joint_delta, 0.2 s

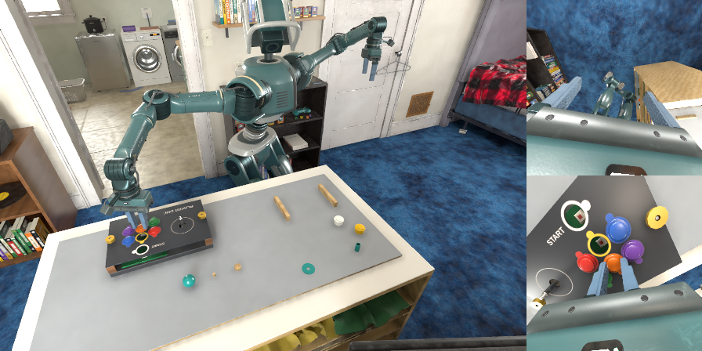R joints 78 132 -98 73 -77 75 1, -11 -738 937, 1 -2 -100, -88 -47 0, 23. L joints 128 69 -97 106 112 -113 71, 371 350 1168, 0 -1 -100, 50 -86 1, 110. Torso joints 399. Base. Camera 662 -1070 1573, -43 69 -58, 85 52 -2

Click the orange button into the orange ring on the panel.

R528488469484490496495477 L503491502498505497508500 T498 B500500500
